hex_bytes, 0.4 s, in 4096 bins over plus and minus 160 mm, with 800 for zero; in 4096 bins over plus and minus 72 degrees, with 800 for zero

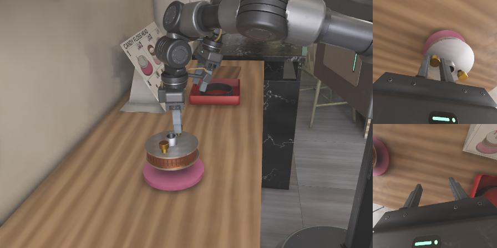R 25 413 1111, -33 94 -9, -27 0 96, 66. L -44 437 853, 0 100 0, -3 0 -100, 25. Base. Camera 562, -2 45 89, 100 5 0

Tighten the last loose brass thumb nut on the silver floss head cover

80080080080080080065F8027F38038058039C3FEF800800800
